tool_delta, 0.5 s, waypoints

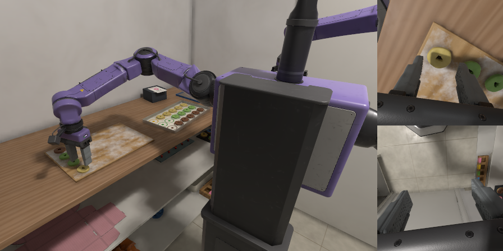R 384 267 831, 0 100 0, -82 0 57, 94. L -381 477 644, 0 100 0, -94 0 35, 53. Base. Camera 534, 1 46 89, 100 -2 0

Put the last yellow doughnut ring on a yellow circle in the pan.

R500500500 L500500536500500499500 B500500500
